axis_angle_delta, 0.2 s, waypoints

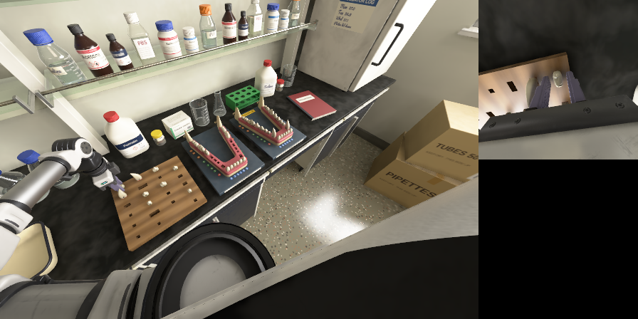R 691 323 37, 0 0 -100, 95 30 0, 30. Base. Camera 240 -25 609, 57 -21 -79, -34 -94 0

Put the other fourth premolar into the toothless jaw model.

position: 0.0 0.0 0.0; gripper: 0.9
base: 0.0 0.0 0.0
